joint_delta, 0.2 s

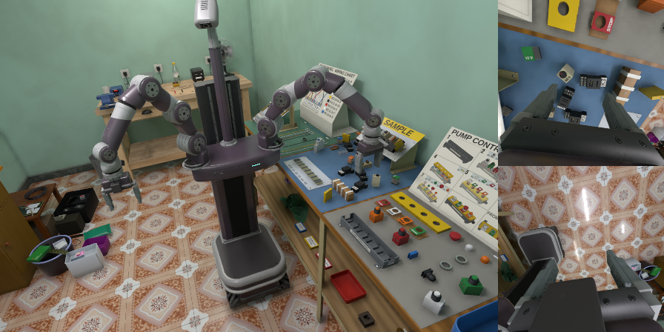R joints 60 14 14 108 0 45 -60, 240 -496 141, 0 0 -100, 0 -100 0, 94. L joints 43 31 15 83 -1 51 140, 385 500 105, -1 0 -100, 5 -100 0, 86. Torso joints 632. Base. Camera 1245 -242 776, -84 21 -51, 30 95 -10

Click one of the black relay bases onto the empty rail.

R499500500500499500502500 L500502500498500501501500 B448500502
